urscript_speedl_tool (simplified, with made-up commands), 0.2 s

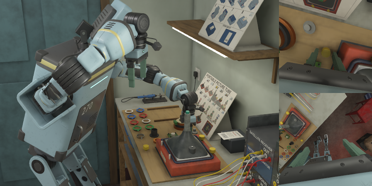R -14 400 1251, 0 100 0, -34 0 -94, 110. L 252 885 1757, 0 100 0, 21 0 -98, 45. Base. Camera 926, -1 34 94, 100 2 0

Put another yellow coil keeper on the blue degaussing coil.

right: speedl(in_tool([0.000, 0.000, 0.000, 0.00, 0.00, 0.00]), a=5)
right: rq_move(0)
left: speedl(in_tool([0.001, 0.000, 0.019, 0.00, 0.00, 0.00]), a=5)
left: rq_move(151)
set_base([0.000, 0.000, 0.00])
